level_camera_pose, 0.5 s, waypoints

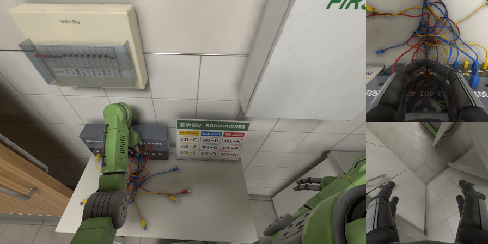R 534 673 190, 0 100 0, -72 0 69, 126, tips 18 -74 147, 18 74 147, -18 74 147, -18 -74 147. L -237 664 395, 0 100 -4, -100 0 6, 0, tips 18 3 146, 18 -6 148, -18 -12 146, -18 12 146. Base. Camera 1654, 0 75 66, 100 0 0
R634668298500600500428500569126t500500500i500500500m500500500r500500500 L441666349500600496400500506000t500500500i500500500m500500500r500500500 B500500500

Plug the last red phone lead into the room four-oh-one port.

L441666352500600496400500506000t500470478i500545463m500543469r500458470
